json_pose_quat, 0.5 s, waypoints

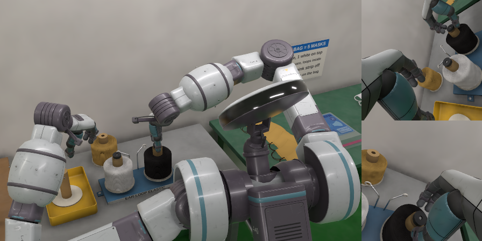R 563 224 178, 1 -1 -100, 100 -9 1, 45, tips 21 24 153, 33 90 154, 9 90 154. L 500 505 255, 26 18 -95, -73 68 -7, 71, tips 21 -12 153, 33 -103 155, 9 -103 155. Camera -695 423 1119, 81 -19 -55, -22 -97 0
{"right": {"position": [0.563, 0.224, 0.178], "rotation": [0.005, 0.740, 0.673, -0.001], "gripper": 0.045, "thumb": [0.021, 0.024, 0.153], "index": [0.033, 0.090, 0.154], "middle": [0.009, 0.090, 0.154]}, "left": {"position": [0.500, 0.505, 0.255], "rotation": [0.158, -0.400, 0.903, 0.029], "gripper": 0.071, "thumb": [0.021, -0.012, 0.153], "index": [0.033, -0.103, 0.155], "middle": [0.009, -0.103, 0.155]}}

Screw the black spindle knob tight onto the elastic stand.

{"right": {"position": [0.563, 0.224, 0.177], "rotation": [0.001, 0.537, 0.844, 0.001], "gripper": 0.044, "thumb": [0.021, 0.025, 0.153], "middle": [0.008, 0.090, 0.154]}, "left": {"rotation": [0.157, -0.400, 0.903, 0.030], "thumb": [0.021, -0.013, 0.153], "index": [0.033, -0.104, 0.155], "middle": [0.009, -0.104, 0.155]}}
